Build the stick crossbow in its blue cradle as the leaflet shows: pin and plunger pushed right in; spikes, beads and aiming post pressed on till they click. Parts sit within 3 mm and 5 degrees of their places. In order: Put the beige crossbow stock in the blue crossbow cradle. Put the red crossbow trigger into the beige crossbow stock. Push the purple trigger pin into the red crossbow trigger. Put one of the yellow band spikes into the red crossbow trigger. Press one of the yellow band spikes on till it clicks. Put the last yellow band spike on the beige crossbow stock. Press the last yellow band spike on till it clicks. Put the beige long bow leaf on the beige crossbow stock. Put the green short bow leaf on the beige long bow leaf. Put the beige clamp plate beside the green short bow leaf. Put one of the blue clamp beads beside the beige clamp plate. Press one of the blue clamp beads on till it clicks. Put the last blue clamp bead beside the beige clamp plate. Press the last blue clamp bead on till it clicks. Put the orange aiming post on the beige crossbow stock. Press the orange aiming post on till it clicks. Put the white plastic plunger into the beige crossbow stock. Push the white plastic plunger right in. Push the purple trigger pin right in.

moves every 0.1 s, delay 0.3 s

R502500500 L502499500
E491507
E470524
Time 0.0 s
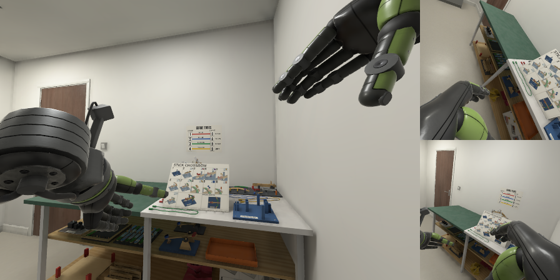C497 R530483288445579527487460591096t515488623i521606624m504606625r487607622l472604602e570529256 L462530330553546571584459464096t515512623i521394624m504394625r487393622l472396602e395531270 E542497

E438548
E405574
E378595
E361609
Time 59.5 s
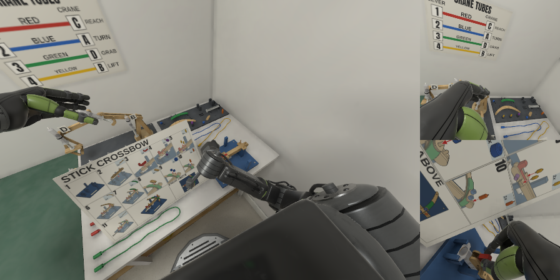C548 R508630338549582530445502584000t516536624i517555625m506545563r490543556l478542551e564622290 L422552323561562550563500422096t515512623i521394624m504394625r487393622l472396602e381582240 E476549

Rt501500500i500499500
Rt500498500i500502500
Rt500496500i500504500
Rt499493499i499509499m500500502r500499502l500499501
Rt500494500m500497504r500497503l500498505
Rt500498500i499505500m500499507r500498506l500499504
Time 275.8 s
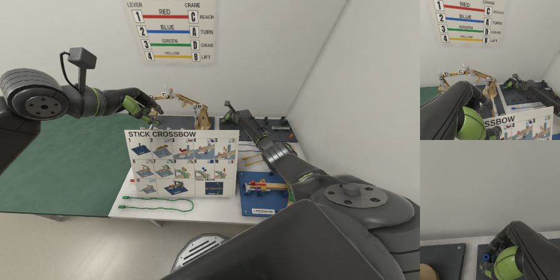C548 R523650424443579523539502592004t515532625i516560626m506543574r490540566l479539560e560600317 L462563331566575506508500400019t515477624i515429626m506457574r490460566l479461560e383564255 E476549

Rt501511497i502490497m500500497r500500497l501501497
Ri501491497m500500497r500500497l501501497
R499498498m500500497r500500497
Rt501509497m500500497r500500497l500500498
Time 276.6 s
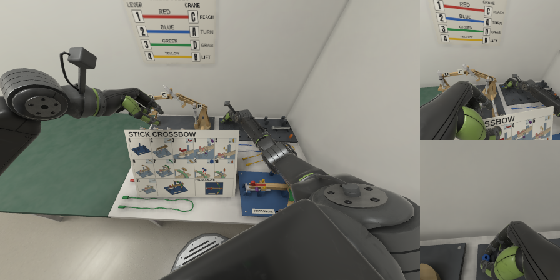C548 R522650424443579523539502592003t515533624i516558626m506544569r490540561l479540555e560600317 L462563331566575506508500400019t515477624i515429626m506457574r490460566l479461560e383564255 E476549

R500495499m500500497l500501498
R500489498
R500482497m500501498r500501499
R500474494500499500500
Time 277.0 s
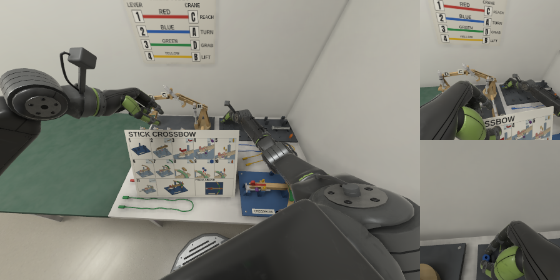C548 R522650424443579522539502592003t515533624i516558626m507544565r490541557l478541552e559600317 L462563331566575506508500400019t515477624i515429626m506457574r490460566l479461560e383564255 E476549

R499465488500497500500e519499496
R498458482501496500500r499502499e524498495
R498453477501494500500
R498451474501493500500
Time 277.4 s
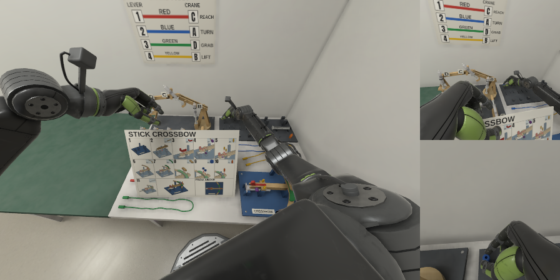C548 R522641423443579522538502592003t515533624i516558626m507545563r490542556l478542551e563600316 L462563331566575506508500400019t515477624i515429626m506457574r490460566l479461560e383564255 E476549

R497453471500492500500
R496459467500491500500
R496465463500490501500
R496473465500491501500
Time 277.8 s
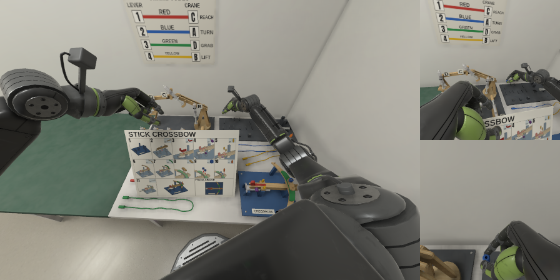C548 R522622413442579519531500595003t515533624i516558626m507545563r490543556l478542551e574600313 L461563331566575506508500400019t515477624i515429626m506457574r490460566l479461560e383564255 E476549

R497482473500493500500
R498490483500495500500
hold
R499498498
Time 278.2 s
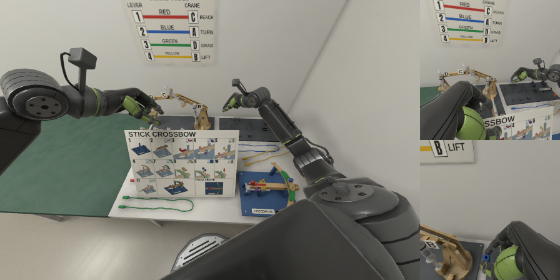C548 R520608399440579512519500598003t515533624i516558626m507545563r490543556l478542551e584598310 L461563331566575506508500400019t515477624i515429626m506457574r490460566l479461560e383564255 E476549

R499498499
hold
hold
hold
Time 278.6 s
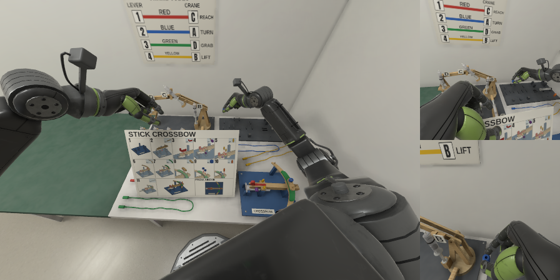C548 R520607396439579510516500599003t515533624i516558626m507545563r490543556l478542551e586597308 L461564331566575506508500400019t515477624i515429626m506457574r490460566l479461560e383564255 E476549

R499498498
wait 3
B499502494
B498506483
B498510470
B497514459
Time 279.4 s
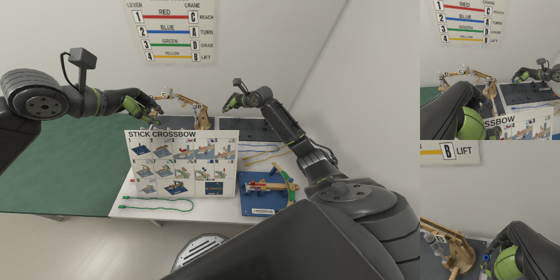C548 R519607396439579510516500599003t515533624i516558626m507545563r490543556l478542551e586597308 L461564331566575506508500400019t515477624i515429626m506457574r490460566l479461560e383564255 E476549

B496517449
B495520440
B495522432
B495524427
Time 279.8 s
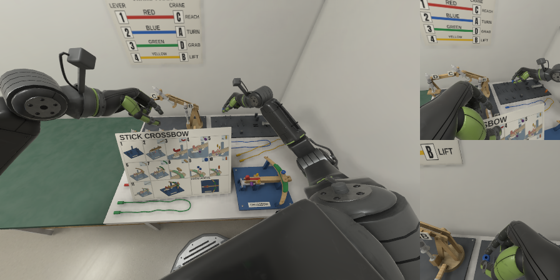C548 R519607396439579510516500599003t515533624i516558626m507545563r490543556l478542551e585597310 L461564331566575506508500400019t515477624i515429626m506457574r490460566l479461560e383564253 E476549

B495526424
B495526423
B495525424
B495524428
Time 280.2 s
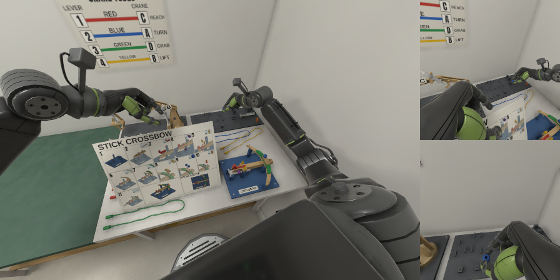C548 R519607396439579510516500599003t515533624i516558626m507545563r490543556l478542551e584597312 L461563331566575506508500400019t515477624i515429626m506457574r490460566l479461560e383564252 E476549

B495523433
B495520440
B496517448
B497513458
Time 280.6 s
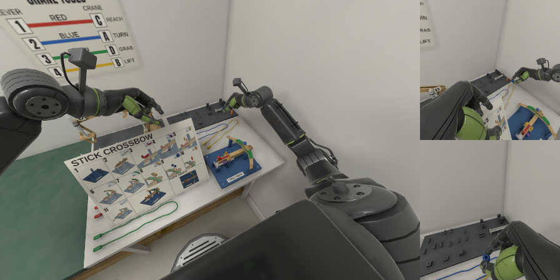C548 R519607396439579510516500599003t515533624i516558626m507545563r490543556l478542551e585597312 L461564331566575506508500400019t515477624i515429626m506457574r490460566l479461560e383564253 E476549

B498510470
B498506483
hold
hold
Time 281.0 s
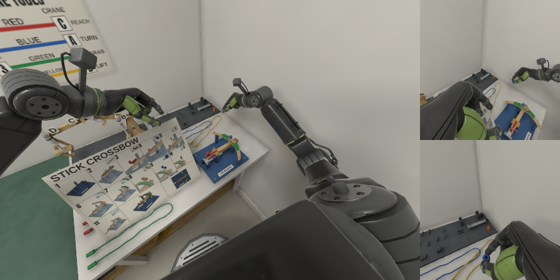C548 R519607396439579510516500599003t515533624i516558626m507545563r490543556l478542551e586597310 L461563331566575506508500400019t515477624i515429626m506457574r490460566l479461560e383564254 E476549

hold
hold
hold
hold
